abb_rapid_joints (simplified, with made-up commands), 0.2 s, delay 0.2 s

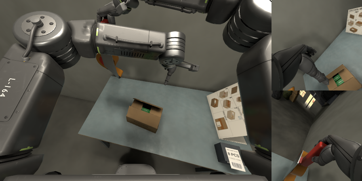R joints 122 8 -109 65 -40 42 158, 584 121 668, 12 23 -97, 38 89 26, 16, tips 8 23 104, 20 51 105, 4 53 105, -9 36 47, -18 35 43. L joints 110 2 -98 94 72 -69 76, 485 -151 522, 2 -1 -100, -92 40 -2, 81, tips 13 11 103, 18 -89 104, 3 -90 105, -11 -90 103, -23 -88 85. Torso joints 930. Base. Head 0 50. Camera 133 0 835, 64 0 -77, 0 -100 0
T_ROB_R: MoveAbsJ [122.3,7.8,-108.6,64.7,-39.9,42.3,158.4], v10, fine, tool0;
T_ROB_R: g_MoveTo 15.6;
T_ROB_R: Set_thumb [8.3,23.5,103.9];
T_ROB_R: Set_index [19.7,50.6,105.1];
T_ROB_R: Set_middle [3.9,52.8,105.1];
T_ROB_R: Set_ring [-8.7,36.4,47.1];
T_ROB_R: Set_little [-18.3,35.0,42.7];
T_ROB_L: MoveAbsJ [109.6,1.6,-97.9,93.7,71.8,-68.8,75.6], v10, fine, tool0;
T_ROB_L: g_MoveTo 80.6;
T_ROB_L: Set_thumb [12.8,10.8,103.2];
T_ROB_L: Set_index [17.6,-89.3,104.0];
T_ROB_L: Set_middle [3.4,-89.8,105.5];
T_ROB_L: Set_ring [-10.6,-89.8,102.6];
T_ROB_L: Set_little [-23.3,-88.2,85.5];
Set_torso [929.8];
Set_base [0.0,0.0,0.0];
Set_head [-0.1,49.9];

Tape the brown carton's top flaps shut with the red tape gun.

T_ROB_R: MoveAbsJ [123.0,7.8,-109.5,64.9,-38.6,41.7,157.8], v100, fine, tool0;
T_ROB_R: g_MoveTo 0.9;
T_ROB_R: Set_thumb [14.1,61.5,84.7];
T_ROB_R: Set_index [17.3,35.8,97.9];
T_ROB_R: Set_middle [4.4,33.3,94.7];
T_ROB_R: Set_ring [-8.9,35.5,46.6];
T_ROB_R: Set_little [-17.7,34.2,43.3];
T_ROB_L: MoveAbsJ [109.8,1.4,-98.0,93.5,72.0,-68.6,75.5], v100, fine, tool0;
T_ROB_L: Set_thumb [12.9,10.8,103.3];
T_ROB_L: Set_index [17.4,-88.9,103.7];
T_ROB_L: Set_middle [3.7,-89.5,104.7];
T_ROB_L: Set_ring [-10.5,-89.1,102.3];
T_ROB_L: Set_little [-23.3,-88.4,85.8];
Set_torso [903.5];
